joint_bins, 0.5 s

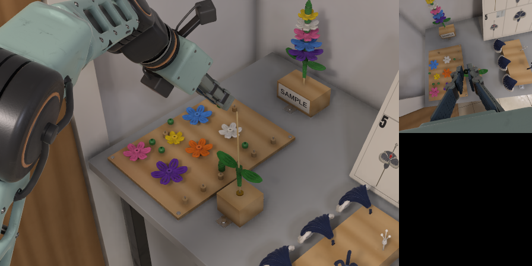R joints 66 20 78 113 124 -39 60, 582 -49 262, 57 -18 -81, -29 -96 0, 12. Torso joints 307. Base. Camera -152 -437 919, 65 38 -66, 46 -89 -6

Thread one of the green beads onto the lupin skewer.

155 124 142 135 135 135 116 0 128 128 128 128
